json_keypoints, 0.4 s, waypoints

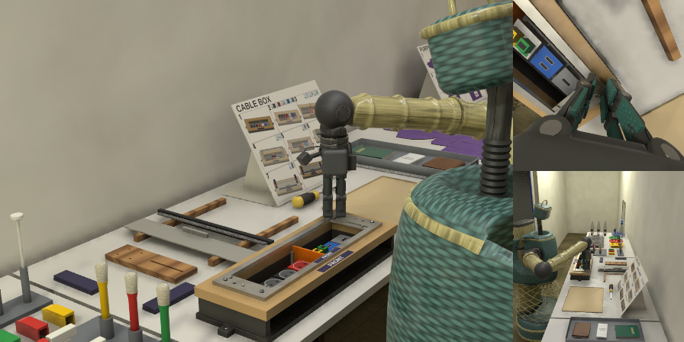R 567 -138 96, -1 -1 -100, 76 -65 0, 18. Base. Camera -621 964 698, 77 -57 -30, -60 -80 -2
{"arm": {"points": [567.9, -136.9, 215.6, 552.4, -125.5, 95.6, 581.6, -150.4, 95.7]}, "base": [0.0, 0.0, 0.000]}

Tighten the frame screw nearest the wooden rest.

{"arm": {"points": [567.8, -137.2, 213.0, 559.3, -131.6, 93.0, 574.8, -144.8, 93.0]}, "base": [0.1, 0.1, 0.000]}
